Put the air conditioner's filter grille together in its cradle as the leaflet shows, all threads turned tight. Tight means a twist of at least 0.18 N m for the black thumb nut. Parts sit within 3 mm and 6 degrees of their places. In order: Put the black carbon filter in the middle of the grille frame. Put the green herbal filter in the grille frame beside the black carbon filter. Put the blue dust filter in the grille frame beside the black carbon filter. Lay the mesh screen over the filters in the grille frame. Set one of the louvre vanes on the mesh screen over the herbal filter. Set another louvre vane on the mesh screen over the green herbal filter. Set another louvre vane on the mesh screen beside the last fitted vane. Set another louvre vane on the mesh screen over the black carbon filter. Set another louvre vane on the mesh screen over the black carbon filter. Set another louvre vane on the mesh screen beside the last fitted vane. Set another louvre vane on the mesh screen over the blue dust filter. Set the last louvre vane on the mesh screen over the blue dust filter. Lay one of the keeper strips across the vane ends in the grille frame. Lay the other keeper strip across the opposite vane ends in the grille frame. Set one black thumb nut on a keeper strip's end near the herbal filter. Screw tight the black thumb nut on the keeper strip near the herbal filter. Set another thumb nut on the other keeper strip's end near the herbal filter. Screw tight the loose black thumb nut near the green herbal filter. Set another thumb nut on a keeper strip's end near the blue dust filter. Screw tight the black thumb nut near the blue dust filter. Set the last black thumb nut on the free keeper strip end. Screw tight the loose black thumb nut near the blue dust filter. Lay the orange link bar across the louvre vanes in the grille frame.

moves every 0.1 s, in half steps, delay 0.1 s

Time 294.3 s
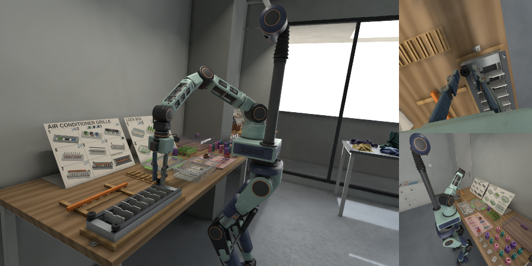C510 R464592479499600500590501457036e502478545

R500500500500384500500
R500500500501382502500
R498500501501384502500e486526519
R500502500503386501500
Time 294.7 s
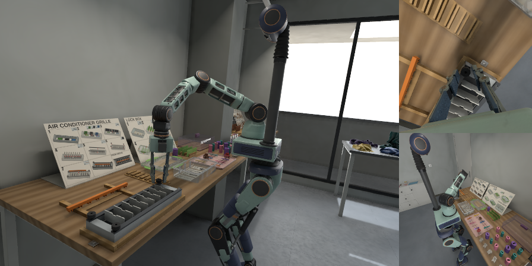C510 R464592479500600500590500543036e499483550

R500502500503384501500
R502500499500382500500e490524517
R500500500500384500500
R499500503501388502500e491524515
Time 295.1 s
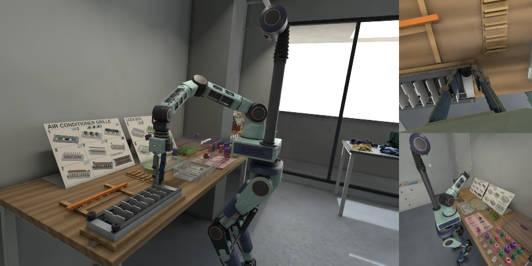C510 R464592478500600500525500597036e496489553

R500500500500410500500
R500500500500434500464
R500500500500464500500
hold
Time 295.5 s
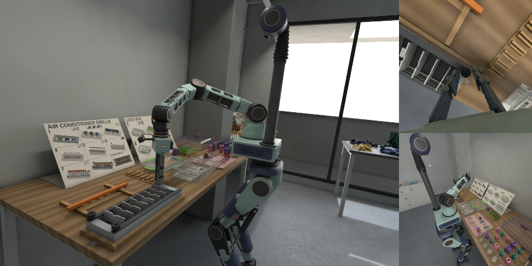C510 R464592479500600500458500591034e495493556

hold
R500500500500500500500
hold
hold
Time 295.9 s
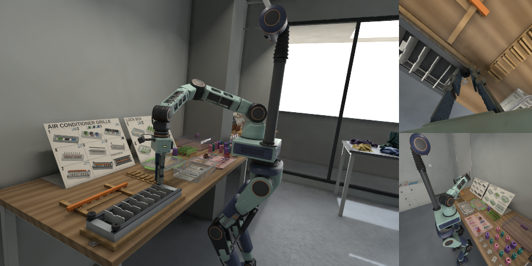C510 R464592479500600500453500588024e495493556

hold
R499500498500524500500
R501500497500554500500
R501500497500584500500e504488494
R501500497500604500500
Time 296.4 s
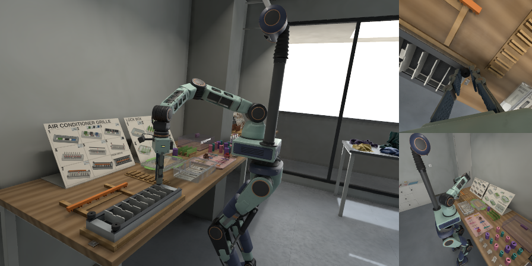C510 R464592479500600500471500596024e495491555

R501500497500612500500
R501500497499616498500
R501500497497616499500e510478487
R501500497498616501500
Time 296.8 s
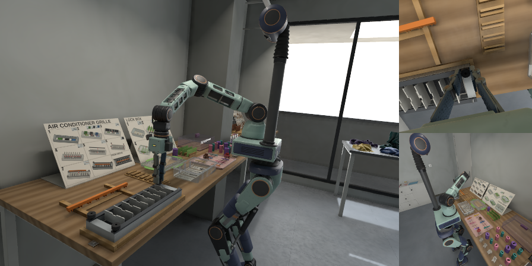C510 R464592479500600500551500586024e497487552

R500500496498618501500
R500500496497618499500e512478482
R500500496497616499500
R500500496498616501500
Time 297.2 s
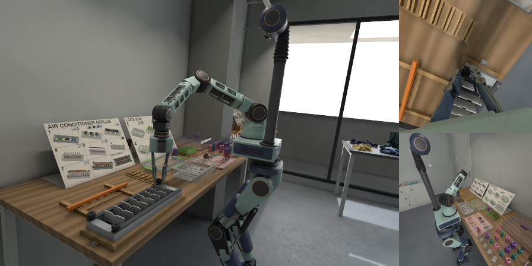C510 R464592479500600500599500515024e499482549

R500500496500616500500e514480477
R500502496500614500500
R498502496497614499500
R498502496497616499500
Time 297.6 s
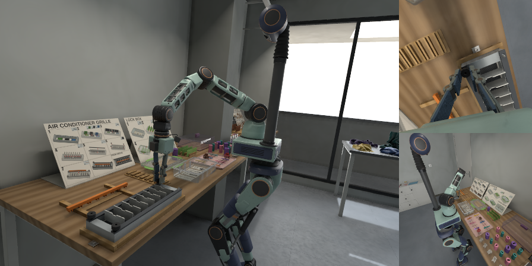C510 R464592479500600500575500434024e503477544

R498502496498618501500
R498502496500618500500e517486473
R498502496500616500500
R500502496497614499500
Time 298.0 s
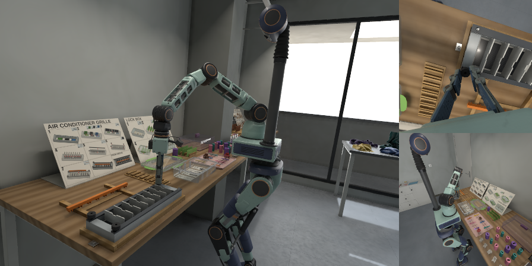C510 R464592479500600500496500400023e507473538

R500502496498616501500
R500502496498616501500
R500502496498616501500
R500502496498616501500e519492473
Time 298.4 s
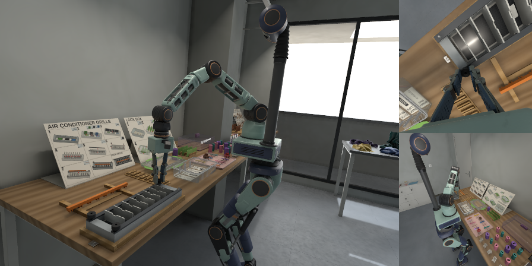C510 R464592479500600500421500439023e511470531

R500502496498616501500
R500502496498612501500
R500502496498590501500
R500502496500568500513
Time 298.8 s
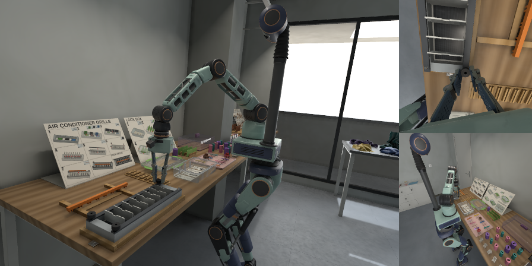C510 R464592479500600500402500521023e516468525

R500502496500536500500
hold
hold
hold
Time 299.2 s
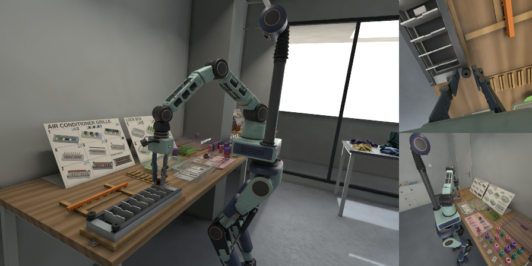C510 R464592478500600500414500550036e517468522

hold
R500500500500476500500
R500500500500448500500
R500500500500418500500e481504527
